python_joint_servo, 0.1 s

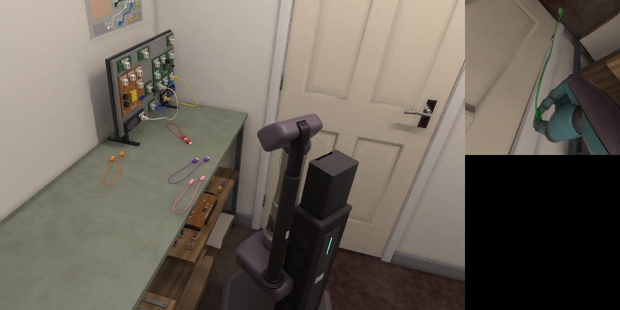R joints 48 5 11 107 -22 19 -150, 471 -371 810, 67 -74 -4, 1 7 -100, 1, tips 14 36 124, 16 59 126, 7 45 62, -10 43 55, -22 42 51. Torso joints 300. Base. Camera -578 843 1667, 64 -55 -53, -62 -78 7
arm.servo_j([0.834, 0.087, 0.191, 1.866, -0.391, 0.334, -2.614])
arm.gripper.move(0.001)
arm.move_thumb(0.014, 0.036, 0.124)
arm.move_index(0.016, 0.059, 0.126)
arm.move_middle(0.007, 0.045, 0.062)
arm.move_ring(-0.010, 0.043, 0.055)
arm.move_little(-0.022, 0.042, 0.051)
torso.move(0.300)
base.move(0.000, 0.000, 0.000)

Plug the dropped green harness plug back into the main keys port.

arm.servo_j([0.833, 0.086, 0.191, 1.860, -0.385, 0.341, -2.620])
arm.gripper.move(0.000)
arm.move_thumb(0.016, 0.049, 0.120)
arm.move_index(0.018, 0.044, 0.121)
arm.move_middle(0.007, 0.045, 0.063)
arm.move_ring(-0.010, 0.043, 0.056)
torso.move(0.325)
